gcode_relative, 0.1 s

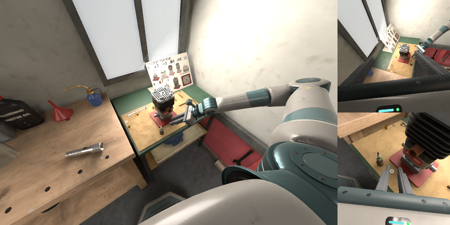R 523 -240 79, 45 56 -69, 77 -63 -1, 23. L 488 202 650, 47 -71 -53, -84 -55 -1, 128. Base. Head -24 47. Camera 127 -34 644, 62 -28 -73, -41 -91 0

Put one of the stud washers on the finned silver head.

T1 G91 G1 X1.8 Y3.2 Z-6.8 A0.2 B-0.2 C0.4 S23.2
